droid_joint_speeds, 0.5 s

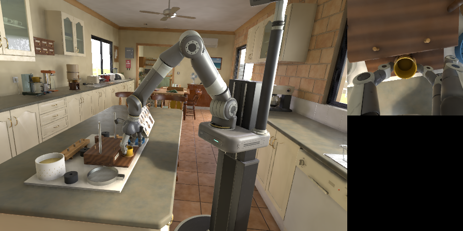R joints -9 35 -38 118 29 33 71, 525 -220 964, 13 -13 -98, -68 -73 1, 51, tips 0 -38 176, 30 107 171, 0 36 178, -30 95 176. Torso joints 837. Base. Camera 793 796 1426, -46 -85 -24, -89 46 5

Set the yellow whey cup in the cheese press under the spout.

[0.00, 0.00, 0.00, 0.00, 0.00, 0.00, 0.00, 0.61, 0.000, -0.033, 0.006, 0.000, -0.008, 0.005, 0.000, 0.048, 0.009, 0.000, 0.000, 0.000, 0.000, 0.000, 0.000, 0.000]
